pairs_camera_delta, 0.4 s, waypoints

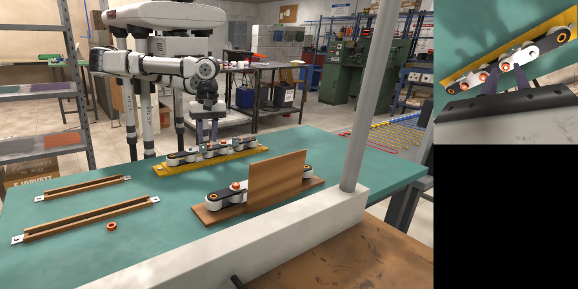R -31 -21 874, -2 92 38, -96 9 -26, 34. Base. Camera 399, 2 -92 -38

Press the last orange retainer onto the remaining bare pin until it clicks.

position x=-25 y=-14 z=-53 rotation rx=+0.3 ry=+0.4 rz=+0.0 | base forward=+0 left=+0 turn_left=+0.0
